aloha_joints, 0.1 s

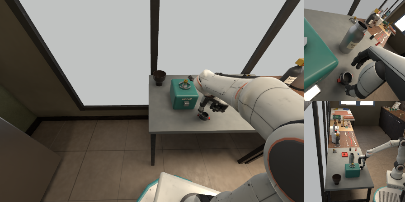R joints -12 0 120 -58 59 71, 563 -3 76, -2 1 -100, 63 -78 -2, 73, tips 21 19 176, 34 113 178, 9 113 178, -14 57 94, -30 55 84. Torso joints 345. Base. Camera 18 181 633, 66 21 -72, 30 -95 0
[-0.203, -0.001, 2.090, -1.018, 1.035, 1.246, 0.53, 0.021, 0.019, 0.176, 0.034, 0.113, 0.178, 0.009, 0.113, 0.178, -0.014, 0.057, 0.094, -0.030, 0.055, 0.084, 0.345, 0.000, 0.000, 0.000]

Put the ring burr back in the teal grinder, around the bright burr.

[-0.204, 0.006, 2.097, -1.023, 1.023, 1.262, 0.53, 0.021, 0.019, 0.176, 0.034, 0.113, 0.178, 0.009, 0.113, 0.178, -0.014, 0.057, 0.094, -0.030, 0.055, 0.084, 0.345, 0.000, 0.000, 0.000]
